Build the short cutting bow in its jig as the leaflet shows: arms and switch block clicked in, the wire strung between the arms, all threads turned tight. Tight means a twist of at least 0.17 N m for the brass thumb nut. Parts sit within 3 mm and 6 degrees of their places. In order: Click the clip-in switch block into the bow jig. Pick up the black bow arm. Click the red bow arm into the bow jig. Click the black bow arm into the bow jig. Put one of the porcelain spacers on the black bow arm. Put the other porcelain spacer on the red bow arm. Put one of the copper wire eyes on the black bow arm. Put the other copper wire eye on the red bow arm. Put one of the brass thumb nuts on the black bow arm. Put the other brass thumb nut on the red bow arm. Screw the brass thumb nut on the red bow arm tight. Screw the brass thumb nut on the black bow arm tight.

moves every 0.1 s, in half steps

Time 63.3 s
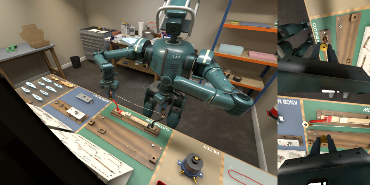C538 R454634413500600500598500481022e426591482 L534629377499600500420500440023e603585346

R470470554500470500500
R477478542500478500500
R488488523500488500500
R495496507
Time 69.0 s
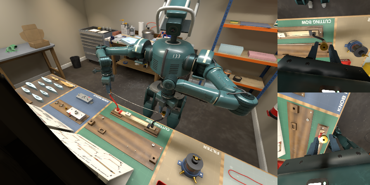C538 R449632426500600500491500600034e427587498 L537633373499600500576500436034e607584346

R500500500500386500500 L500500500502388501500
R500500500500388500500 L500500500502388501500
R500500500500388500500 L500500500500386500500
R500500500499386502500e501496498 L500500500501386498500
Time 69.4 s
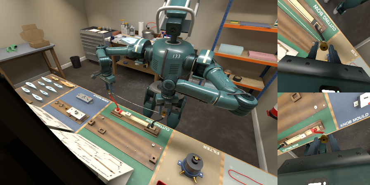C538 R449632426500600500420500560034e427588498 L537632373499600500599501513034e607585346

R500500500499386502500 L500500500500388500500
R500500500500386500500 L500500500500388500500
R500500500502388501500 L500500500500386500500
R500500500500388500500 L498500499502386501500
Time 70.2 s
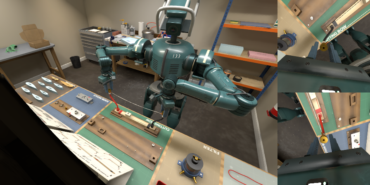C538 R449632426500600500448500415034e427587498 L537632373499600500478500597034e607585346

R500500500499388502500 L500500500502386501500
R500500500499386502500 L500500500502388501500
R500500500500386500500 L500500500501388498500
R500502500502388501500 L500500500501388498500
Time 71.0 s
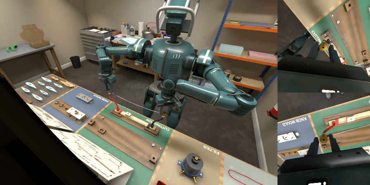C538 R449632426500600500590500456034e427587498 L536632373499600500405499469034e607586346

R500500500500434500500 L500500500500434500500
R500500500500474500500 L500500500500474500500
hold
R500500500500500500466 L500500500500500500466
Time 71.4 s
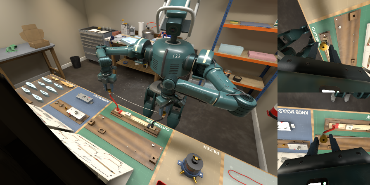C538 R449632426500600500597500475033e427587498 L537632373499600500413499450034e607586346

hold
hold
hold
hold
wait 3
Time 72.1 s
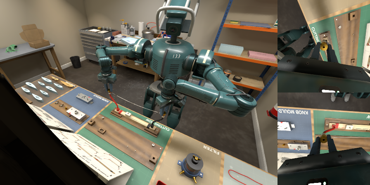C538 R449632426500600500597500475022e427587498 L536632373499600500413499450022e607586346

R500500500500544500500 L500500500500544500500
R500500500500588500500 L500500500500586500500
R500500500500604500500 L500500500500604500500
R500500500500604500500 L500500500500604500500
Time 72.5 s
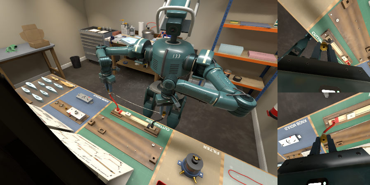C538 R449632426500600500573500432022e427587498 L537632373499600500400499498022e607586346

R500500500500604500500 L500500500500604500500e503494499
R500500500500604500500 L500500500500604500500
R500500500498606499500 L500500500499606502500
R500500500498606499500e500496504 L498500499499606502500
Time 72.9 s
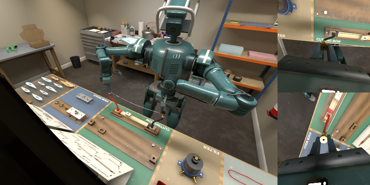C538 R449632426500600500514500401022e427588498 L537632373500600500421499561022e607586346

R501500498498604499500 L498500499499606502500
R501500498498604499500 L498500499499604502500
R501500498498606499500 L497500501499604502500
R501500498498606499500 L497502501499606502500
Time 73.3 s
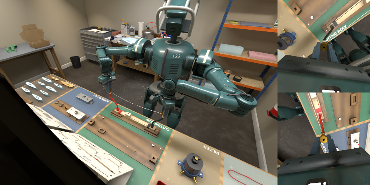C538 R449632426500600501433500426022e427588498 L537632373500600500495500600022e607586346

R501500498498606499500 L497502501499606502500e503494499
R501500498498604499500 L497500501499606502500
R501500498498604499500e500494500 L497500501499606502500
R501500498498606499500 L497500501499606502500
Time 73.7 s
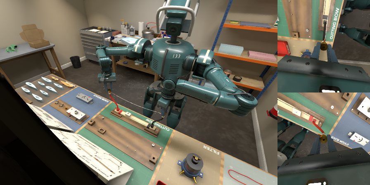C538 R449632426500600501401500484022e427587498 L537632373500600500560500580022e607585346

R501500498498606499500 L497502501499604502500
R501500498498606499500 L497502501499606502500
R501500498498604499500 L497500501499606502500
R499500497498604499500 L497500501499606502500e500494500
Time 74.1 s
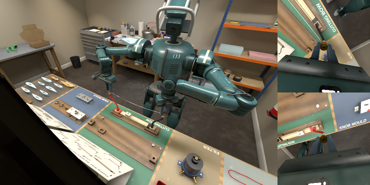C538 R449632426500600500424500565022e427587498 L537632373500600500600500506022e607586346

R498500499498606499500 L499500502499604502500
R500500500500606500500 L499500502499606502500
R500500500500606500500 L499502502499606502500
R500500500500606500500 L498500499500606500500
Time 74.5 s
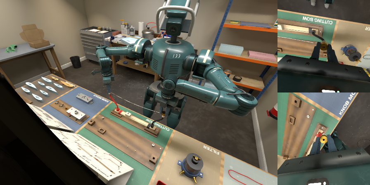C538 R449632426500600500492500600022e427588498 L537632373500600500575500434022e607585346

R500500500500604500500 L498500499500604500500
R500500500500604500500 L500500500499604502500
R500500500498604499500e500494500 L500500500499604502500e504494502
R500500500498598499500 L500500500500598500500
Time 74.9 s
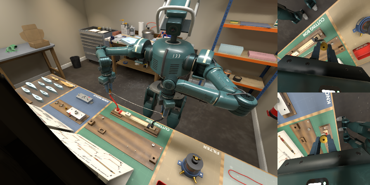C538 R449632426500600500564500577022e427588498 L537633373499600500508500400022e607585346

R500500500500562500500 L500500500500562500500
R500500500500516500512 L500500500500516500512
R500500500500458500500 L500500500500458500500
R500500500500412500500 L500500500500412500500
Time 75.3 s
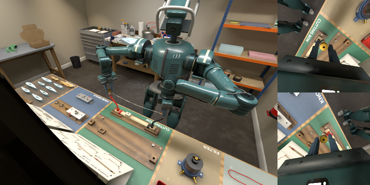C538 R449632426500600500574500567034e427587498 L536632373499600500494500400034e607585346

R500500500500390500500 L500500500502390501500
R500500500500388500500 L500502500502388501500
R500500500499388502500 L500502500500388500500
R500500500499386502500 L500500500501386498500e496496500
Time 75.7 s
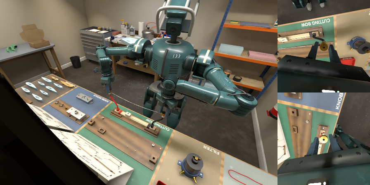C538 R449632426500600500502500600034e427588498 L537633373499600500568500427034e607586346

R500500500500386500500 L500498500503386499500
R500500500500388500500e500494500 L500500500500388500500
R500500500500388500500 L500500500500388500500
R500500500500388500500 L500500500500388500500
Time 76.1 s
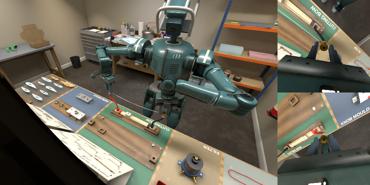C538 R449632426500600500427500568034e427587498 L536633373499600500600501502034e607585346

R500500500500388500500 L500500500500386500500
R500500500499386502500 L500500500500386500500
R500500500499386502500 L500500500500388500500
R500500500500388500500 L500500500502388501500e504496500
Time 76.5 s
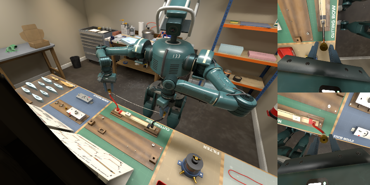C538 R449632426500600500400500492034e427588498 L537633373499600500566501575034e607586346

R500500500502388501500 L500500500502386501500
R500500500500386500500 L500500500500386500500
R500500500500386500500e500494500 L500500500501388498500
R498500499500388500500 L500500500500388500500
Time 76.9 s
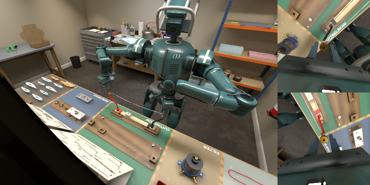C538 R449632426500600500439500421034e427587498 L537633373499600500488500599034e607586346

R500500500499388502500 L500500500500386500500
R500500500500386500500 L500500500500386500500
R500500500500386500500 L500500500501388498500
R500502500500388500500 L500500500501388498500
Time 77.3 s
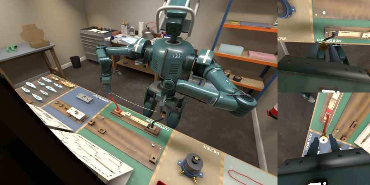C538 R449632426500600500518500402034e427587498 L537633373499600500419499558034e607586347

R500502500499388502500 L500500500500388500500e503496499
R500500500501386503500 L500500500500386500500
R500498500502386501500e498494499 L500500500500386500500
R500500500500396500500 L500500500500394500500
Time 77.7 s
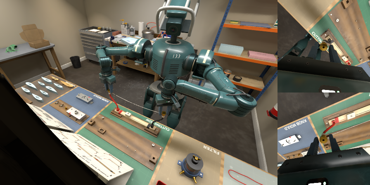C538 R449632426500600500585500447034e427587498 L537633373499600500402499478034e607586346

R500500500500434500500 L500500500500434500500
hold
hold
R500500500500500500466 L500500500500500500466
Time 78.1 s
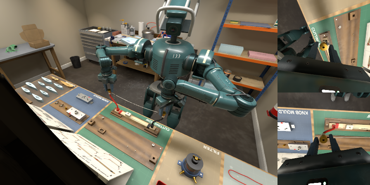C538 R449632426500600500597500474034e427587498 L536633373499600500413499451034e607586347

hold
hold
hold
R500500500
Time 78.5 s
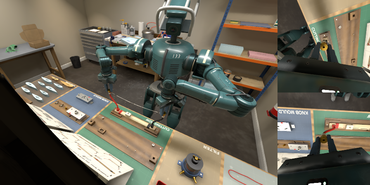C538 R449632426500600500597500474022e427587498 L537633373499600500413499451022e607586347

hold
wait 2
R500500500500546500500 L500500500500546500500
R500500500500592500500 L500500500500594500500
R500500500500612500500 L500500500500612500500
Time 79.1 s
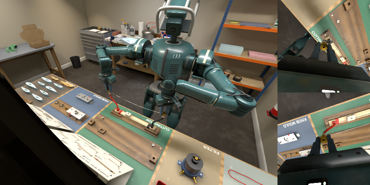C538 R449632426500600500577500436022e427587498 L537633373499600500400499492022e607586347

R500500500500612500500 L500500500500612500500
R500500500498614499500 L500500500500612500500e503494499
R500500500498614499500 L500500500500612500500
R500500500498614499500 L498500499500614500500
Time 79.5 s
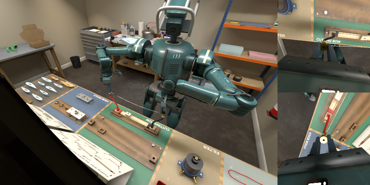C538 R449632426499600500504500400022e427588498 L537633373499600500427499568022e607586346

R501500498498612499500e500494500 L498500499499614502500
R501500498498612499500 L497500501499614502500
R500500500498612499500 L497500501499612502500
R500500500498612499500 L497500501499612502500
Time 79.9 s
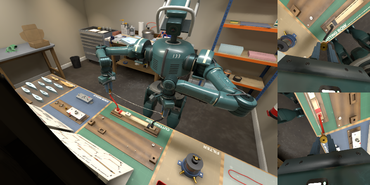C538 R449632426500600501429500429022e427587498 L537633373500600500501500600022e607586346

R500500500498614499500 L497500501499614502500e503494499
R501500498498614499500 L497500501499614502500
R499500497498614499500 L497500501499614502500
R499500497498612499500 L497500501499612502500
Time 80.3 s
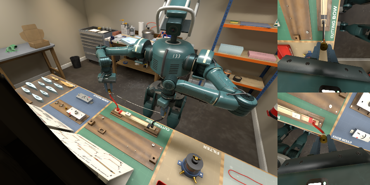C538 R449632426500600501400500495022e427588498 L537633373500600500568500573022e607585346

R500500500498612499500 L497500501499614502500
R500500500498612499500 L497500501499614502500
R500500500500614500500e499494502 L497500501499614502500
R501500498500614500500 L497500501501612503500
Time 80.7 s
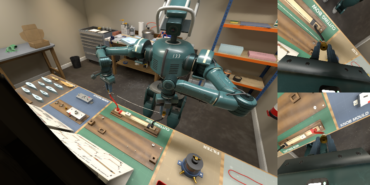C538 R449632426500600500436500577022e427587498 L537633373500600500599500489022e607586346

R500500500500614500500 L497500501501612503500e504496500
R500500500498612499500 L497500501501614503500
R500500500498612499500 L499500502499614502500
R501500498500612500500 L499500502499612502500
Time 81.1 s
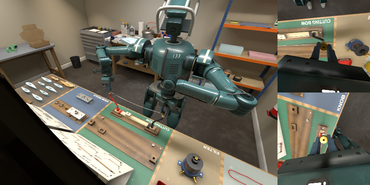C538 R449633426500600500514500599022e428587498 L537633373500600500558500419022e607585346

R501500498500614500500 L500500500500612500500
R500500500498614499500 L498500499502614501500e500494500
R500500500498606499500 L500500500499606502500
R500500500500566500500 L500500500499566502500
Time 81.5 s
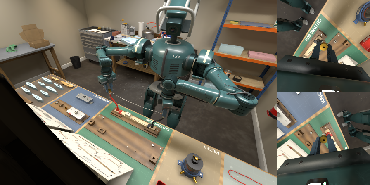C538 R449633426500600500579500561022e427588498 L537633373499600500485500401022e607584346

R501500498500518500512 L500500500500518500512
R500500500500458500500 L500500500500458500500
R500500500500412500500e499490502 L500500500500412500500
R500500500500390500500 L500500500502390501500
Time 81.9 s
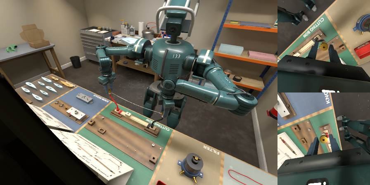C538 R449633426500600500551500586034e427587498 L536633373499600500523500403034e607585346

R500500500500386500500 L500500500502386501500
R500500500500388500500 L500502500500388500500
R500500500499388502500 L500500500500388500500
R500500500499386502500 L500500500500386500500
